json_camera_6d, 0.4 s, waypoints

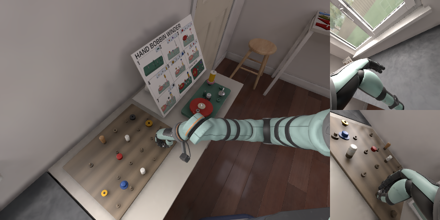R -4 133 632, -3 61 80, -90 -37 25, 5, tips 13 30 104, 20 48 105, 5 48 105. L -120 418 47, -3 61 79, 100 -5 7, 81, tips 13 10 103, 18 -89 104, 3 -90 105. Base. Camera 612, 3 -61 -79
{"right": {"position": [-0.004, 0.133, 0.632], "rotation": [-0.445, 0.705, -0.553, -0.895, -0.370, 0.249], "gripper": 0.005, "thumb": [0.013, 0.030, 0.104], "index": [0.020, 0.048, 0.105], "middle": [0.005, 0.048, 0.105]}, "left": {"position": [-0.120, 0.418, 0.047], "rotation": [-0.079, -0.793, 0.605, 0.997, -0.047, 0.068], "gripper": 0.081, "thumb": [0.013, 0.010, 0.103], "index": [0.018, -0.089, 0.104], "middle": [0.003, -0.090, 0.105]}, "base": [0.000, 0.000, 0.000]}

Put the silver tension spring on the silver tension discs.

{"right": {"position": [-0.003, 0.119, 0.615], "rotation": [-0.449, 0.702, -0.552, -0.893, -0.373, 0.252], "gripper": 0.000, "thumb": [0.013, 0.035, 0.103], "index": [0.019, 0.046, 0.105], "middle": [0.005, 0.047, 0.104]}, "left": {"position": [-0.120, 0.418, 0.047], "rotation": [-0.079, -0.793, 0.604, 0.997, -0.047, 0.068], "gripper": 0.081, "thumb": [0.013, 0.010, 0.103], "index": [0.018, -0.089, 0.104], "middle": [0.003, -0.090, 0.105]}, "base": [0.000, 0.000, 0.000]}
